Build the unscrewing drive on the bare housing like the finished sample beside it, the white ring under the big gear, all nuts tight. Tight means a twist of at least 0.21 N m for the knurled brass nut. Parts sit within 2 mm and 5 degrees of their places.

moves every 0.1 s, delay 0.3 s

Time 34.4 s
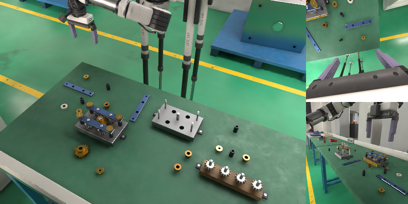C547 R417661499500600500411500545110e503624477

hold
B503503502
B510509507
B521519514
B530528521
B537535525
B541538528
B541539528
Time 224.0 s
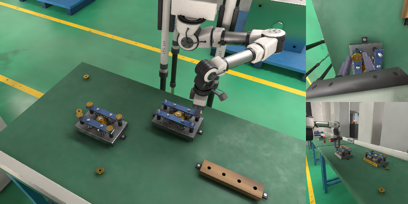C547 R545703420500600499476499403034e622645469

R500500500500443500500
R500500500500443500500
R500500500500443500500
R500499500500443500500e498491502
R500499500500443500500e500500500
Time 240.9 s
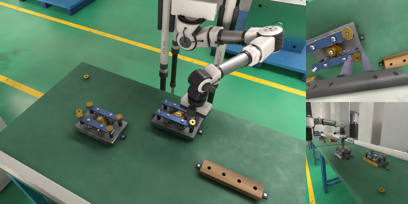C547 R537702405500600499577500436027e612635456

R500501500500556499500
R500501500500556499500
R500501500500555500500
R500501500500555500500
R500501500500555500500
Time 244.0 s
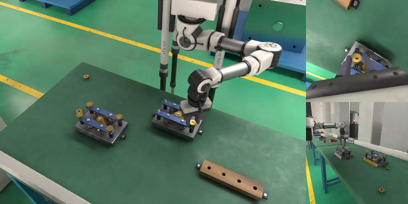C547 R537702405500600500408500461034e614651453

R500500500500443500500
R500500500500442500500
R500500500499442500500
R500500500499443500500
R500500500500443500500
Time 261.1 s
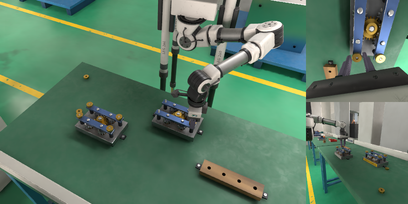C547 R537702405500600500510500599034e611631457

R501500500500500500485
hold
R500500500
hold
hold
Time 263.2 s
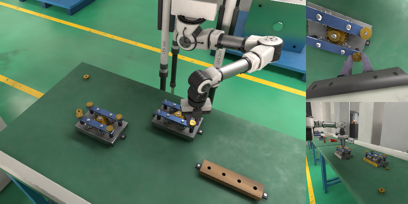C547 R537703405500600499600500495027e614645454

R500500500500559499500
R500500500500559500500
R500500500500559500500
R500500500500559500500
R500500500500559500500
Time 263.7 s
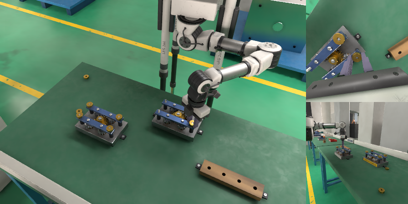C547 R537703405500600500556500417027e614652453

R500500500500559500500
R500500500500559500500
R500499500500559500500
R500499500500558500500e500493501
R500499500500558500500
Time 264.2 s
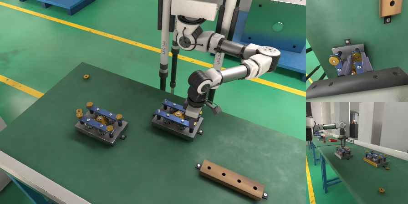C547 R537703405500600500449500414027e614656452

R500499500500559500500
R500499500500559500500
R500499500500559500500
R500499500500559500500
R500499500500555500510
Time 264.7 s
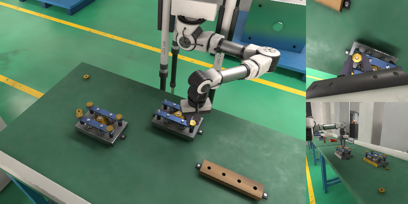C547 R537703405500600500400500499027e614657452

R500499500500536500507
R500499500500515500500
hold
hold
hold
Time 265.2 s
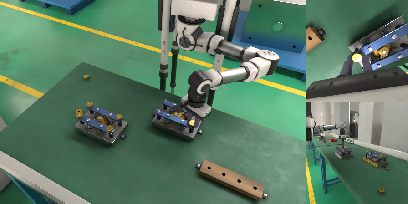C547 R537703405500600500430500572027e614660452

R500501500500499500500
R500501500500492500500
R500501500500482500500
R500500500500466500500
R500500500500453500500
R500500500500445500500
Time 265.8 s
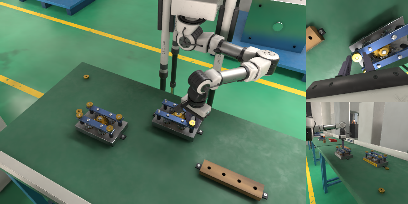C547 R537703405500600500427500568034e614660452

R500500500500443500500
R500500500500443500500
R500500500500443500500
R500500500500443500500
R500500500500443500500
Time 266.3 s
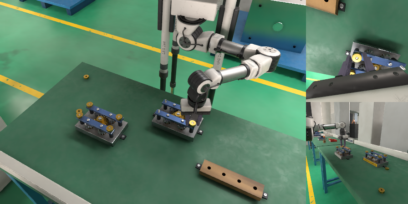C547 R537703405500600500401500489034e614656452

R500500500500443500500e501493502
R500500500500442500500
R500500500500442500500
R500500500499443500500
R500500500499443500500
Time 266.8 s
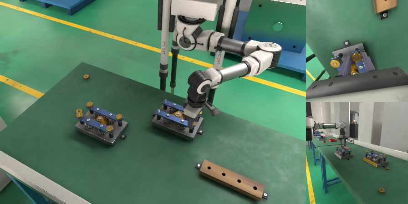C547 R537703405500600500455500411034e614651453

R500500500500443500500
R500500500500443501500
R500500500500443500500
R500500500500443500500e499489502
R500500500500443500500
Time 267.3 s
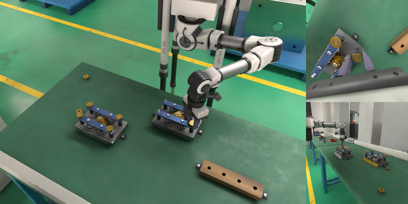C547 R537703405500600500551500414034e614646454

R500500500500443500500
R500500500500443500500
R500499500500443500500
R501500500500443500500
R500500500499443500500e498490503
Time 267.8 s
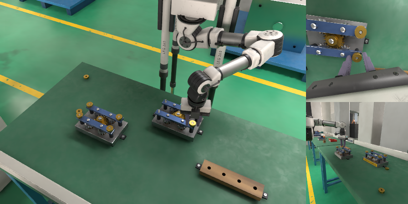C547 R537703405500600500600500496034e613639455

R500500500499442500500e501503500
R500500500500443500500
R500500500500443500500
R500500500500443500500e495485503
R500500501500446500500
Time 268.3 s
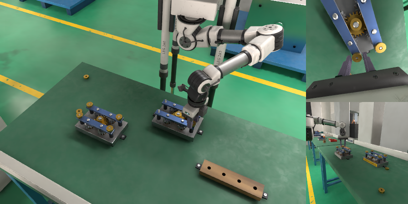C547 R537703405500600499557501582034e612634456

R500500500500465500500
R500499500500486500500
hold
R500500500500500500466
hold
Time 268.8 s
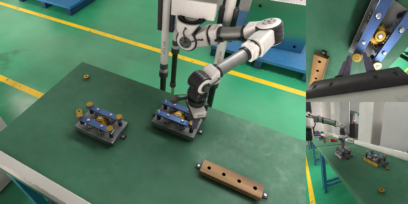C547 R537703405500600499481501598034e610628457

hold
hold
hold
hold
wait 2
R500500500500522500500
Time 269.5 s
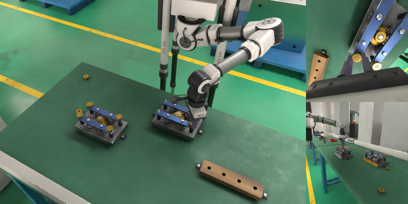C547 R537703405500600499480501598027e610628457

R500500500500544500500
R500500500500555500500
R500500500500556500500
R500500500501557500500e506520496
R500500500501557500500
R500500500500556500500
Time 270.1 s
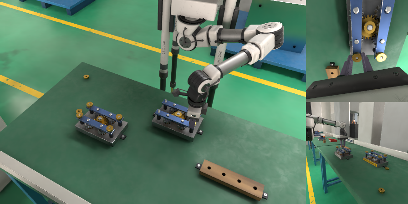C547 R537703405500600499528501596027e611632457

R500500500500556500500
R500500500500557500500
R500500500500557500500
R500500500500556500500
R500500500500556500500
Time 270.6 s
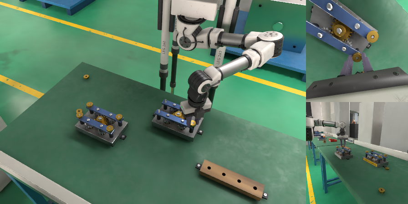C547 R537703405500600499595500530027e613640455

R500500500500557499500
R500500500500557499500e500514496
R500500500500557500500
R500500500500556500500
R500499500500556500500
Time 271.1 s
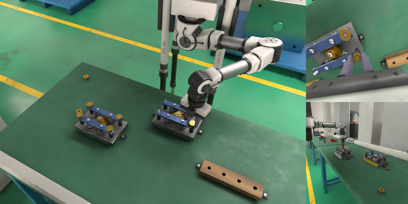C547 R537703405500600500571500429027e614647454

R500499500500557500500
R500499500500557500500
R500499500500557500500
R500499500500556500500
R500499500500556500500
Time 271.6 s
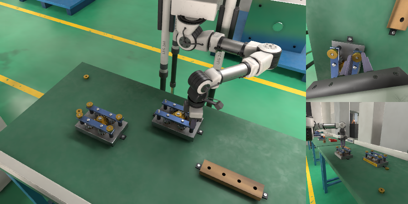C547 R537703405500600500480500402027e614653453

R500499500500557500500
R500499500500557500500
R500499500500557500500e500499500
R500499500500554500500e500492501
R500500500500537500500
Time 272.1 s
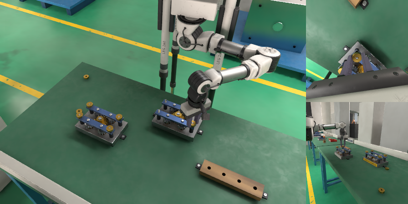C547 R537703405500600500412500453027e614657452

hold
hold
hold
R500500500500510500500
R500500500500518500500
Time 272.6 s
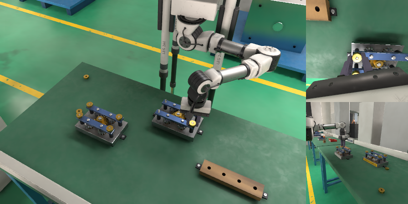C547 R537703405500600500402500521026e614656452

R500500500500516500500
hold
hold
hold
R500500501500502500511
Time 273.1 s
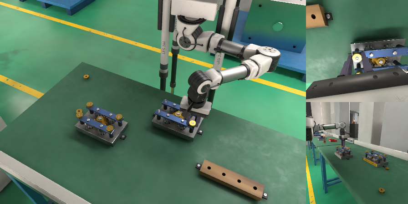C547 R537703405500600500407500536027e614656452

hold
hold
hold
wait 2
R500494500500498500500
R500484500500495500500
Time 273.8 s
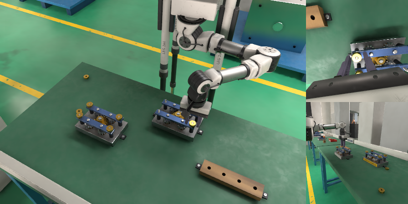C547 R537703405500600500407500538037e614656452

R493477501500492500507
R481477504500490500500
R467483508500487500500
R454491512500484500500
R446498514500483500500
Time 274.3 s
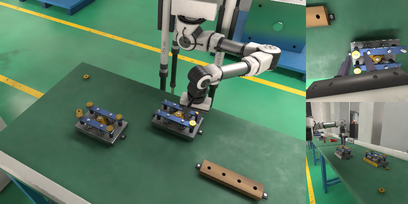C547 R535696406500600500405500531037e613653452

R443501515500483500500
R444501514500483500500
R444501514500482500500
R444501514500482500500
R443501514500482501500
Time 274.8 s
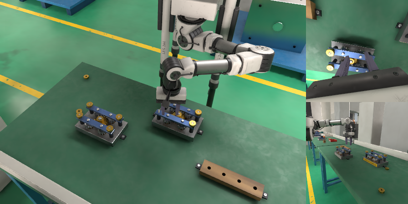C547 R511693412500600500400500504044e600645439

R444501514500482501500
R444501515500482501500
R444501515500483500500
R443501514500483500500
R443501514500482500500
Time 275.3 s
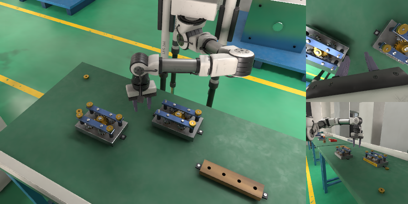C547 R482694420500600500404500472044e576639425

R444501514500482501500
R444501514499483501500
R444501514499483501500
R444501514499483500500
R444501514500482500500
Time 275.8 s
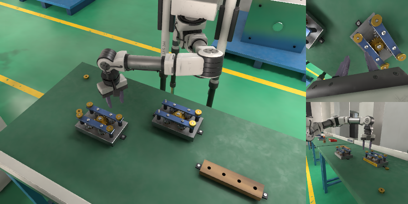C547 R454694427501600500417501444044e547635419

R447503514500483501500
R454506512500485501500
R461516509499487501500
R467529508499486501500
R471537507500486501500
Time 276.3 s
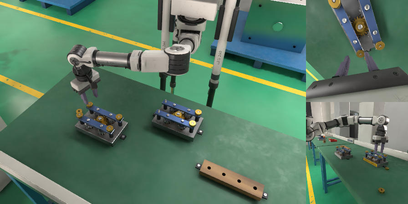C547 R426695435501600500437501422044e518635423

R475538506500486500500
R481532504500489500500
R488524503500493501500
R495514501500496501500
R499506501
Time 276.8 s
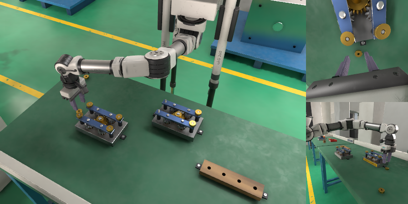C547 R410711439501600500458500409044e501642427

hold
hold
R500508500
R500516500
R500517500
R500510499
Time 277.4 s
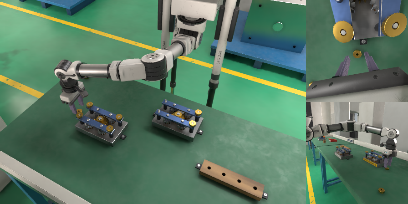C547 R408716440500600500462500407044e498646428

hold
R500501500
R500500500500500500475
hold
hold
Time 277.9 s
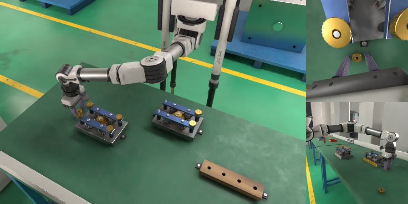C547 R408721440500600500462500407044e497649427

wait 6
R500500500500500500490
hold
hold
hold
hold
hold
R501490500500497500500
R503477500500493500500
R509462499499487500500
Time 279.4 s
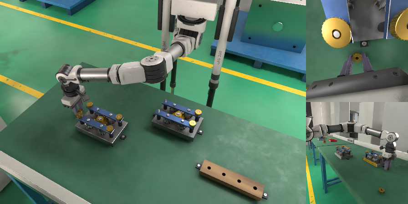C547 R408721439500600500462500407027e497649427

R515453498500484500500
R518450497500483500500
R520455497500484500500
R522468497500486499500
R526480496500488499500e525489494
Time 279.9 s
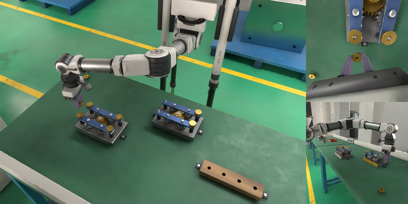C547 R413705439500600500480500402027e502641427

R536491494501486500500e535499488
R547496492500484500500e547501486
R555499491500482500500e554507485
R557499491500482500500e556506489
R557500491501481500500
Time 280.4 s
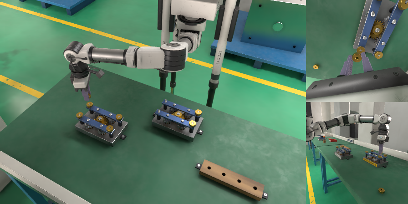C547 R427693436500600500506500400027e515632424

R557500491501481499500
R557500491500481499500
R557500491500481499500
R557499491500481500500
R557499491501482500500e558500515
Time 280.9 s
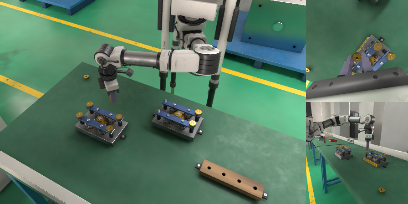C547 R456693431500600500537500407027e543633420

R557499491501482499500e558514514
R557501491500482499500e555518517
R553502491500482499500e551512521
R547503492500484500500
R533507495500489500500
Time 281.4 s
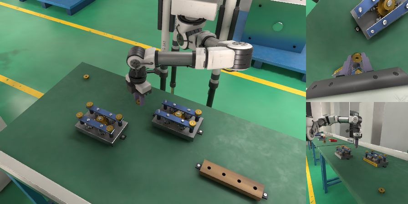C547 R485693427500600500565500424027e573633426

R520511497500493499500
R509511499
R503508499
R500504500
hold
